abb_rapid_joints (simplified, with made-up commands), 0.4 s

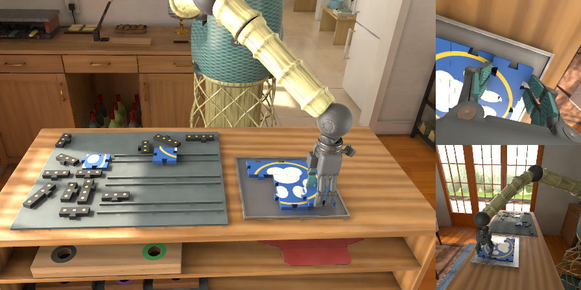R joints 108 -12 42 64 -45 -57 139, 822 234 37, 1 0 -100, 100 9 1, 71. Torso joints 682. Base. Camera 1680 -42 725, -85 -2 -53, -3 100 2
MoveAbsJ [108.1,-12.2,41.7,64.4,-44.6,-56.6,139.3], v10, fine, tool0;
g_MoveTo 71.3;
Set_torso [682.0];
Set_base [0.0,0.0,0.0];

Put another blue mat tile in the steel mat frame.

MoveAbsJ [108.3,-12.2,41.6,64.7,-44.6,-56.6,139.4], v10, fine, tool0;
g_MoveTo 81.5;
